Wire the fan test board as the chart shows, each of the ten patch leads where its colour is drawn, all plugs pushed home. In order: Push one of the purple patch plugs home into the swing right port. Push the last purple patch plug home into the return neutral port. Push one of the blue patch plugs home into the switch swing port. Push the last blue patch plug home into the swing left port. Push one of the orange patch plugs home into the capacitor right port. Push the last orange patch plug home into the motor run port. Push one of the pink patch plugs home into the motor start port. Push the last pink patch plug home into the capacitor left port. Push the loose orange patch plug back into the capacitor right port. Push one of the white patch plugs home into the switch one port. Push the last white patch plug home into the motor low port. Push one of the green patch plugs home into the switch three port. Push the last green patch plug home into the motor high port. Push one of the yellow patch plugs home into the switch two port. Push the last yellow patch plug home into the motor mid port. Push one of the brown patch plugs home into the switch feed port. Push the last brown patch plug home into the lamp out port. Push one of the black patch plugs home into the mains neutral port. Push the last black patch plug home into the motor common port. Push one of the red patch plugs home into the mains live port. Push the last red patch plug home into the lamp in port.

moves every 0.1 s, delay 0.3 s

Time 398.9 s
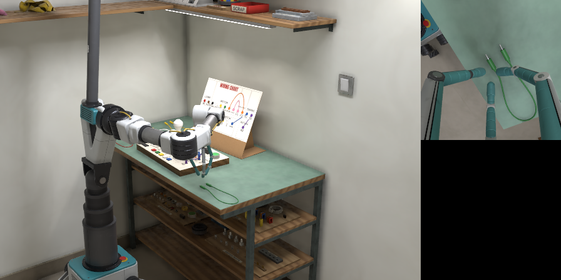C520 R487758854501600500594499466022t500483699i515509699m485509699e469689767

R498498501
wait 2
R498505501
R498514501
R497526501500499501500
R497534501
R497534500
R498529500
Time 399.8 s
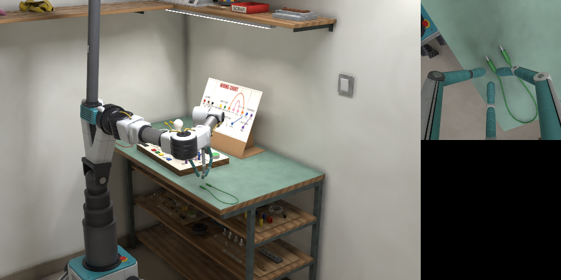C520 R486762854500600500594500466022t500483699i515509699m485509699e470690767

R498519500
R498511500
R499504501
hold
hold
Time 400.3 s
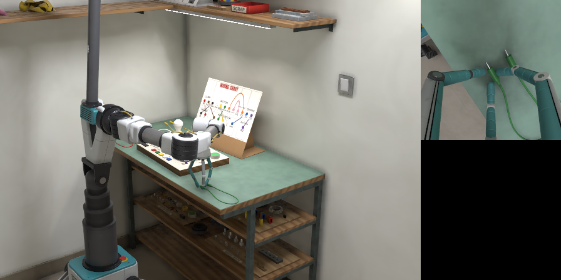C520 R486773854499600500594500467022t500483699i515509699m485509699e470691767

R499500500
Rt500503500i498499500m502499500
Rt500505500i496498500m504498500
hold
Rt500505500i501500500m504498500
Rt500499500i501500500m505497500
Rt500499500
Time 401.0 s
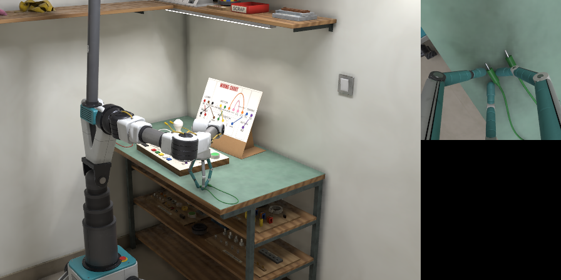C520 R486774854500600500594500467019t500485700i513508699m485509699e470691767

R499501500m505497500
Rm505497500
R498501501m505497500
Rm506497500
hold
